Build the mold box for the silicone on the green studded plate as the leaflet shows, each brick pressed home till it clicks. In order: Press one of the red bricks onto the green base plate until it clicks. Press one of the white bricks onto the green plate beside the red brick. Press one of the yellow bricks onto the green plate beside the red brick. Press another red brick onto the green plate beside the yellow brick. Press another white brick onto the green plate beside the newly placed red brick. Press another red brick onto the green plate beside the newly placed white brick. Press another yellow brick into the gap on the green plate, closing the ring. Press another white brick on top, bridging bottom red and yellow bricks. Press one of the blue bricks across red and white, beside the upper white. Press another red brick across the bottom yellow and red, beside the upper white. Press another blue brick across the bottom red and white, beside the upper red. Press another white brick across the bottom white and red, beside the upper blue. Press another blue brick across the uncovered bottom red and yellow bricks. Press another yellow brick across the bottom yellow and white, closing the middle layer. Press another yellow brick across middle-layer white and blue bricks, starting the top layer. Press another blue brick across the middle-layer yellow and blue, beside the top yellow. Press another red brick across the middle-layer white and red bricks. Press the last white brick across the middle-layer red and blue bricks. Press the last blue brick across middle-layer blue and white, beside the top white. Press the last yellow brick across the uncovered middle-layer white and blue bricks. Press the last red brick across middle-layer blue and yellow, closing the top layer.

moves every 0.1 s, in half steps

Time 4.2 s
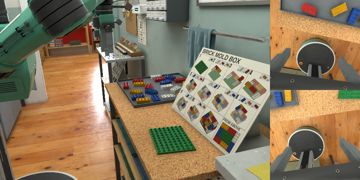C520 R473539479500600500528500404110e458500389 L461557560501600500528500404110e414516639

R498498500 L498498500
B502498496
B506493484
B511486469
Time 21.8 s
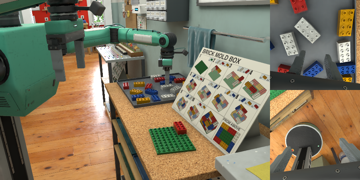C520 R459539396500600500481500402110e411503319 L540596547500600500487500401045e468539609

L507510570500460500500
L503508554502464499500e482498514
L501506544502468499500e485498511
L499504529500476500500e492498506
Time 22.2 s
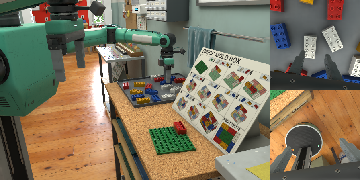C520 R459539396500600500481500402110e411503319 L541598562500600500517500402045e463539613

L498504518500482500500
L500500508
hold
L498498500500500500500
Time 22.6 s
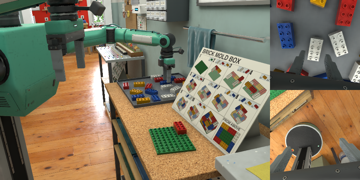C520 R459539396500600500481500402110e411503319 L542599565500600500525500403045e462539613

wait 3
L499498498
hold
L499498498
hold
hold
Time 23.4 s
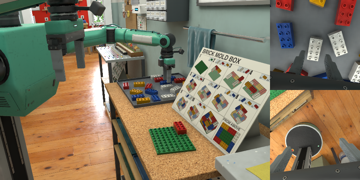C520 R459539396500600500481500402110e411503319 L542599564500600500525500403045e462539613

L498512501
L500528502
L500534502
L498530500
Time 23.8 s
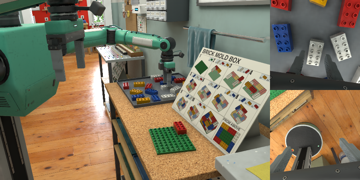C520 R459539396500600500481500402110e411503319 L542605565500600500525500403045e463540613

L496522499
L498514500
L498508500
hold
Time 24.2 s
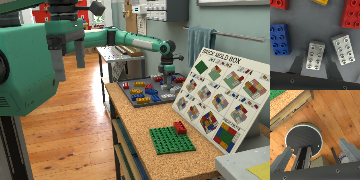C520 R459539396500600500481500402110e411503319 L542608565500600500525500403045e463541613

L498498500
hold
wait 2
L498498500500500500460
L498498500500500500460
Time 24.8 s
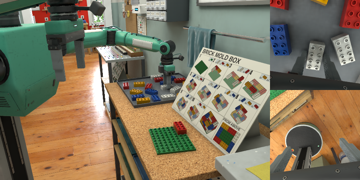C520 R459539396500600500481500402110e411503319 L542608565500600500525500403031e463541613

L498498500500500500462
hold
L498488500
L498470500
L497452495
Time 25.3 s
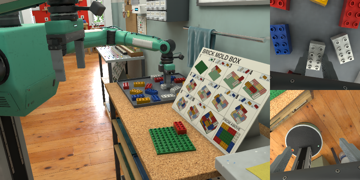C520 R459539396500600500481500402110e411503319 L542606565500600500525500403031e462541613

L494446490
L489450477
L483460459
L476472438500502500500e519488488
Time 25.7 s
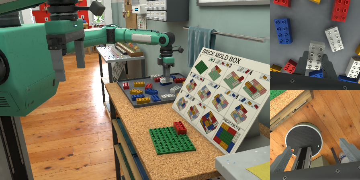C520 R459539396500600500481500402110e411503319 L540596560500600500525500403031e463539613

L472482421500504500500e526490480
L471488408500504500500e535494474
L472494398500504500500e544498466
L475498395
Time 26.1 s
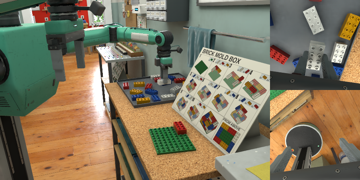C520 R459539396500600500481500402110e411503319 L535594541500600500523500403031e469537608

L478498391500504500500
L480498392
L484498391500504500500e558500440
L486498391e558496432
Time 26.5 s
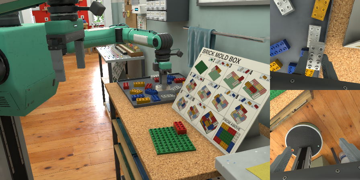C520 R459539396500600500481500402110e411503319 L531594519500600501520501402031e481538597

L488496390498504500500e556498425
L488498392e554502423
L490500392500504500500e552502416
L492498393500504500500e549502411
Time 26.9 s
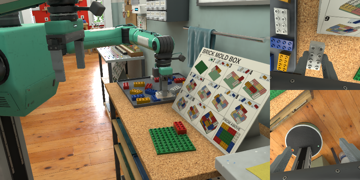C520 R459539396500600500481500402110e411503319 L529594495500600501518501402031e492537581

L492498393e543502410
L490498392498504500500e540502407
L490498392e534502403
L491498397499504498500e528504404
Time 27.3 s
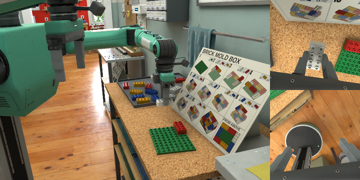C520 R459539396500600500481500402110e411503319 L527594472499600500516500401031e500537561

L490500407e524502413
L491502421500504500500
L491504436
L494508451498504500500
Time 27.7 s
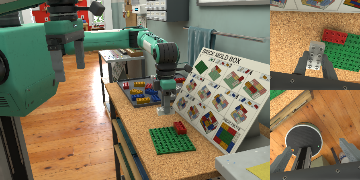C520 R459539396500600500481500402110e411503319 L526594456499600501513501401031e504538545

L494510466
L495510478
L497510489
L497510495
